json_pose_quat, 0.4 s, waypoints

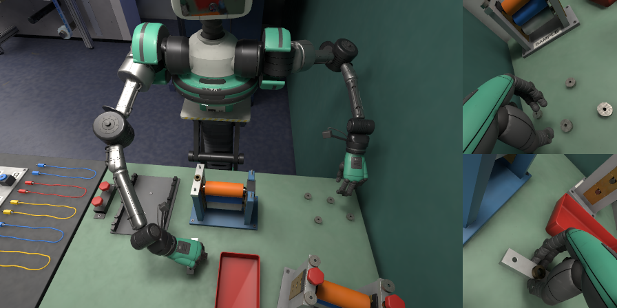R 549 -31 15, 0 -1 -100, 1 100 -1, 19, tips 15 27 124, 24 61 125, 7 61 125, -10 40 62, -21 39 56. L 307 473 117, 0 0 -100, -100 3 0, 33, tips 15 -23 125, 24 -70 126, 7 -71 125, -10 -41 66, -21 -39 60. Base. Camera 775 98 849, -62 -3 -78, -6 100 1
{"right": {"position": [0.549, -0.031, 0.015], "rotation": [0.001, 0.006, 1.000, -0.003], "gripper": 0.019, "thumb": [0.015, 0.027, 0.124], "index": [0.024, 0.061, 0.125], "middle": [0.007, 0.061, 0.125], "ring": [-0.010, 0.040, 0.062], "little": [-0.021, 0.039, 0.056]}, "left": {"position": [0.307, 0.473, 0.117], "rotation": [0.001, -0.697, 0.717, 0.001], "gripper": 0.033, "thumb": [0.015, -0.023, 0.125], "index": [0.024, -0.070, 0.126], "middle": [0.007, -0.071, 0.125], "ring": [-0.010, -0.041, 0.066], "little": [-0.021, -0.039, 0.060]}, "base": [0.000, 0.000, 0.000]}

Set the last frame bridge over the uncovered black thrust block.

{"right": {"position": [0.549, -0.031, 0.018], "gripper": 0.004, "thumb": [0.017, 0.047, 0.118], "index": [0.022, 0.050, 0.122], "middle": [0.006, 0.052, 0.121], "ring": [-0.010, 0.041, 0.057], "little": [-0.021, 0.040, 0.053]}, "left": {"little": [-0.021, -0.039, 0.059]}}
